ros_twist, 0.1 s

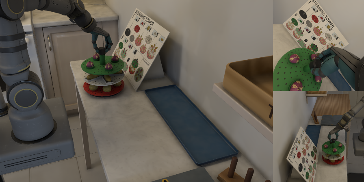R 369 267 191, -2 0 -100, 99 14 -2, 23, tips 13 21 104, 18 57 105, 3 56 105. Base. Camera 145 -779 639, 29 80 -53, 94 -34 1

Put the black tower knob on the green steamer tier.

twist: {linear: {x: 0.002, y: 0.002, z: 0.005}, angular: {x: 0.04, y: -0.02, z: -2.07}}
gripper: {position: 0.008}
thumb: {thumb_x: 0.000, thumb_y: 0.000, thumb_z: 0.000}
index: {index_x: 0.000, index_y: 0.000, index_z: 0.000}
middle: {middle_x: 0.000, middle_y: 0.000, middle_z: 0.000}
cmd_vel: {linear: {x: 0.000, y: 0.000}, angular: {z: 0.00}}
